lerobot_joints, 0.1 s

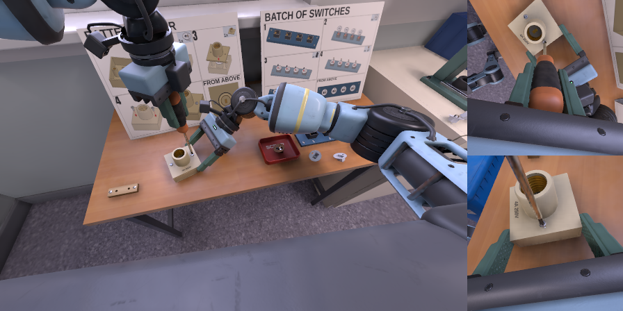R joints 108 21 -86 83 -56 56 -69, 495 72 26, -32 76 -57, 92 39 -1, 86. L joints 155 23 -107 100 -63 81 132, 494 78 185, -1 0 -100, 89 -46 0, 29. Torso joints 269. Camera 224 -9 426, 54 -7 -84, -13 -99 0
{"right_j1.pos": 107.7, "right_j2.pos": 20.7, "right_j3.pos": -86.4, "right_j4.pos": 82.7, "right_j5.pos": -55.6, "right_j6.pos": 55.7, "right_j7.pos": -69.0, "right_grip.pos": 78, "left_j1.pos": 155.3, "left_j2.pos": 23.2, "left_j3.pos": -107.4, "left_j4.pos": 99.7, "left_j5.pos": -63.2, "left_j6.pos": 81.4, "left_j7.pos": 132.4, "left_grip.pos": 26, "t1.pos": 269.5}

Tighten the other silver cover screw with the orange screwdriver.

{"right_j1.pos": 107.6, "right_j2.pos": 20.7, "right_j3.pos": -86.3, "right_j4.pos": 82.5, "right_j5.pos": -55.5, "right_j6.pos": 55.8, "right_j7.pos": -69.2, "right_grip.pos": 70, "left_j1.pos": 151.5, "left_j2.pos": 24.0, "left_j3.pos": -103.7, "left_j4.pos": 99.9, "left_j5.pos": -66.5, "left_j6.pos": 83.8, "left_j7.pos": 120.8, "left_grip.pos": 1, "t1.pos": 269.7}
